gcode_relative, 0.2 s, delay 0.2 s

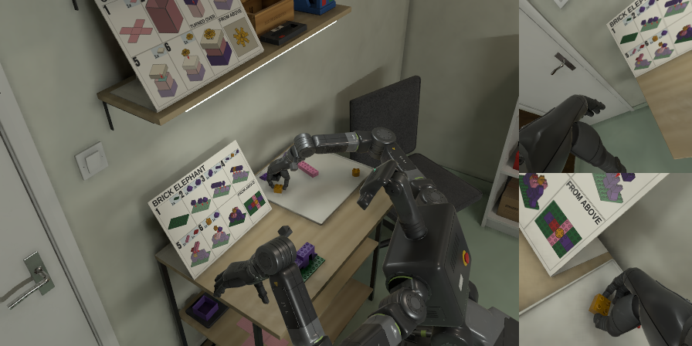R 689 -250 808, 0 0 -100, 99 16 0, 17, tips 15 24 125, 15 69 126, 7 43 74, -10 40 66, -22 39 60. L 500 411 1015, 0 0 -100, -100 0 0, 96, tips 15 12 123, 21 -106 124, 4 -106 125, -13 -107 122, -28 -104 102. Base. Camera 78 1090 2001, 36 -71 -61, -91 -41 -7

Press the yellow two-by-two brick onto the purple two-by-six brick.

T1 G91 G1 X0.0 Y0.0 Z0.0 A0.0 B0.0 C0.0 S0.0
T1 M100 (thumb) 2.0 21.1 -6.8
T1 M100 (index) 3.8 -20.7 -7.6
T1 M100 (middle) 0.0 0.0 -3.1
T1 M100 (ring) 0.0 0.0 -3.0
T1 M100 (little) 1.1 -0.1 -2.5
